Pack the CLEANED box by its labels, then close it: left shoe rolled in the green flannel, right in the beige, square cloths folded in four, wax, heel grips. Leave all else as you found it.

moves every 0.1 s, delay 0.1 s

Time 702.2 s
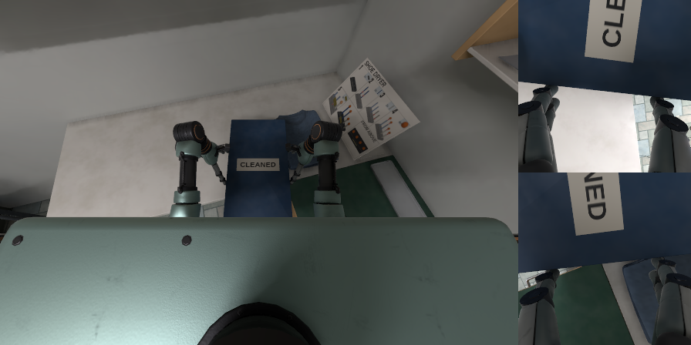C566 R536663333472596500506502600126t500425645i512574646m488574647e551623255 L464663333529596500507498400126t500576645i512427646m488426646e448623255 E500566

Rt500501501 B497498492
Ri500498501 B496497490
Rt500502501 Lt500498501i500502501 B495495488
B495495486
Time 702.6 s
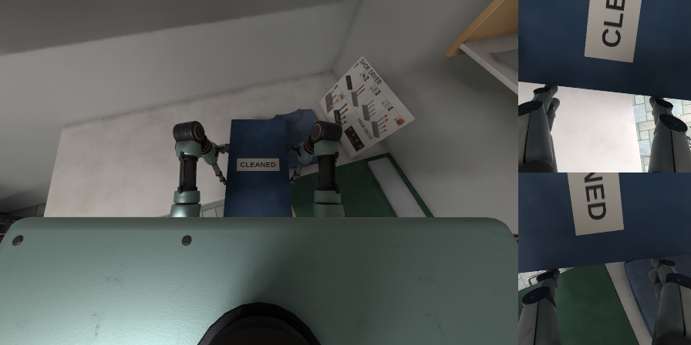C566 R536663333472596500507502600126t500425646i512574646m488574647e551623255 L464663333529596500507497400126t500575646i512426646m488426646e448623255 E500566

B494494484
B494494483
B493494483
Rt500501500 B493494483
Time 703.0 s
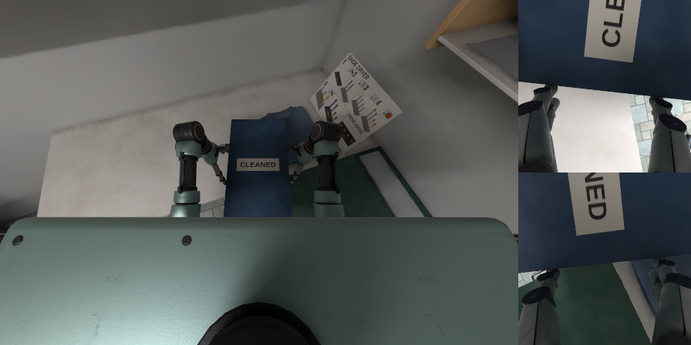C566 R536663333472596500506502600126t500426646i512574646m488574647e551623256 L464663333529596500507498400126t500575646i512426646m488426646e447623255 E500566

B493494483
B494494483
Ri500498502 Lt500499500 B494495484
Ri500497502 B495496486
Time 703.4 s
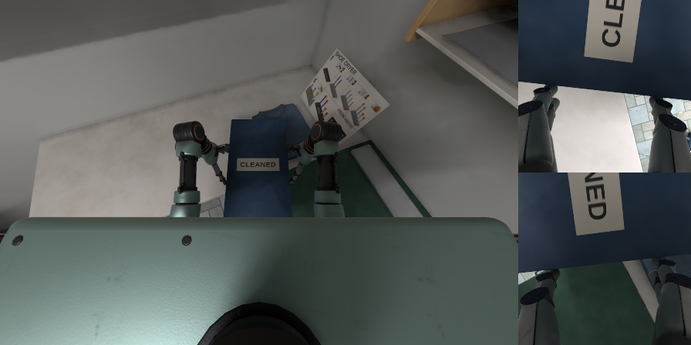C566 R536663333472596500506502600126t500425645i512574646m488574647e551623256 L464663333529596500507498400126t500575646i512426646m488426646e447623255 E500566

B496496489
Rt500502501i500497501 Li500502501 B497497491
B497498493
hold
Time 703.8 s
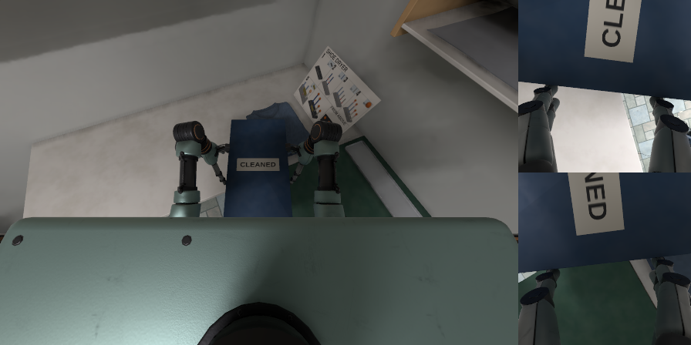C566 R536663333472596500506502600126t500425646i512574647m488574647e551623256 L464663333529596500507497400126t500575645i512426647m488426646e447623255 E500566

B499499498
Ri500497500 Li500502501 B500499498
B499498495
Rt500503501 B497497493
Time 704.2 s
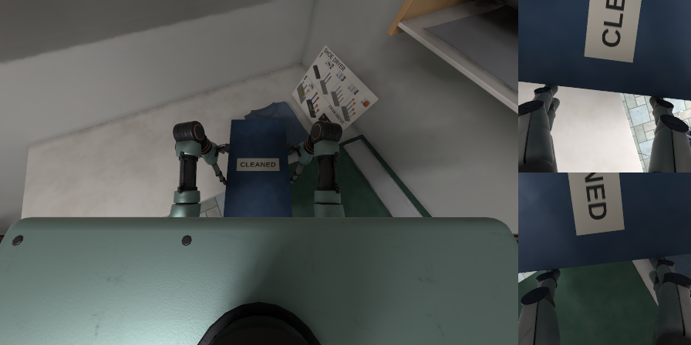C566 R536663333472596500506502600126t500426646i512574647m488574647e552623255 L464663333529596500507498400126t500575645i512426647m488426646e448623255 E500566

Ri500497501 B496496490
B495496488
B494495485
B494495484
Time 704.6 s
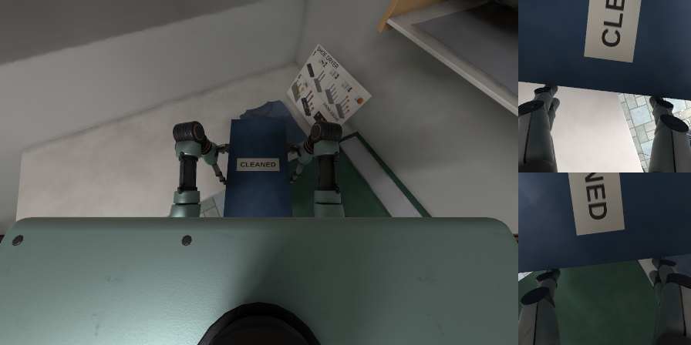C566 R536663333472596500506502600126t500426646i512575646m488574647e551623256 L464663333529596500507498400126t500575645i512426647m488426646e447623255 E500566

B494494483
Rt500503502i500496502 B493494482
Lt500498501 B493494483
B494495483
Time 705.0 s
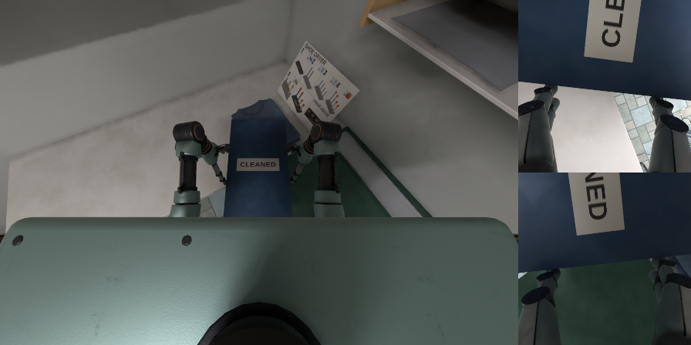C566 R536663333472596500506502600126t500426646i512574646m488574647e551623256 L464663333529596500507498400126t500575645i512426647m488426646e447623255 E500566

Rt500503501 B494494483
B494495485
Rt500502500 Li500503501 B495495487
B496496489
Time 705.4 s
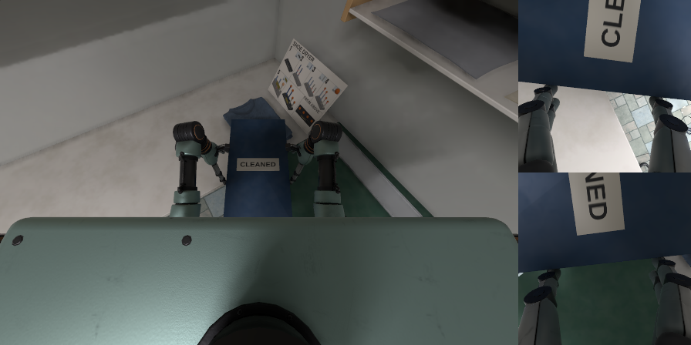C566 R536663333472596500506502600126t500426646i512575646m488574647e551623256 L464663333529596500507498400126t500575646i512426647m488426646e447623255 E500566

Rt500501500i500495501 B497497491
B497498494
B498499496
Ri500496502
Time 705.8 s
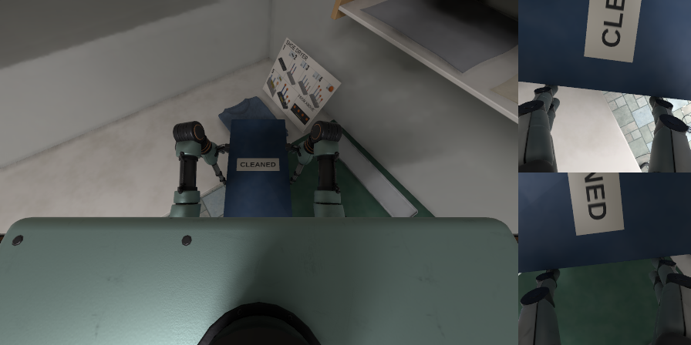C566 R536663333472596500506502600126t500425645i512574646m488574647e551623255 L464663333529596500507498400126t500575646i512426647m488426646e447623255 E500566

B499499497
B499498495
B497497492
B496497490
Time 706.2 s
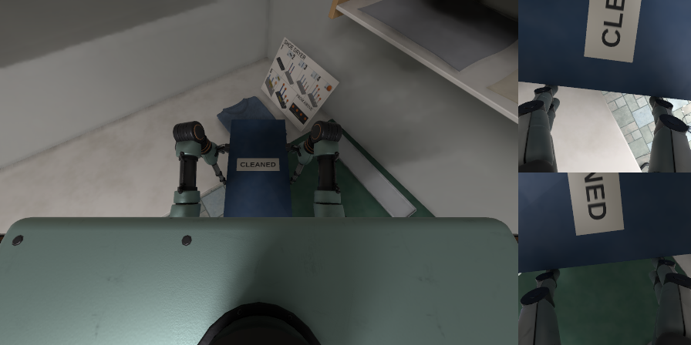C566 R536663333472596500507502600126t500425645i512574647m488574647e552623255 L464663333529596500507498400126t500575646i512426647m488426646e448623255 E500566

Rt500503501 B495496487
B495495485
B494494484
B493494483
